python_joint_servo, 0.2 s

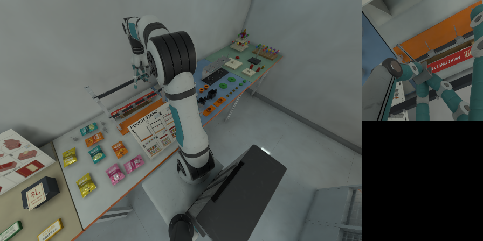R joints 15 21 81 3 77 -24, 613 -133 410, 1 4 -100, 99 14 2, 11, tips 0 -15 146, 92 -30 144, 7 10 146, -7 10 146, -89 -29 145. Torso joints 708. Base. Camera -5 137 863, 42 -39 -82, -68 -73 0
arm.servo_j([0.258, 0.367, 1.420, 0.046, 1.352, -0.410])
arm.gripper.move(0.011)
arm.move_thumb(0.000, -0.015, 0.146)
arm.move_index(0.092, -0.030, 0.144)
arm.move_middle(0.007, 0.010, 0.146)
arm.move_ring(-0.007, 0.010, 0.146)
arm.move_little(-0.089, -0.029, 0.145)
torso.move(0.708)
base.move(0.000, 0.000, 0.000)

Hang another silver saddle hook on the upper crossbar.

arm.servo_j([0.347, 0.388, 1.348, 0.069, 1.287, -0.420])
arm.gripper.move(0.000)
arm.move_thumb(0.000, 0.003, 0.135)
arm.move_index(0.093, -0.030, 0.144)
arm.move_middle(0.004, -0.005, 0.138)
arm.move_ring(-0.004, -0.004, 0.139)
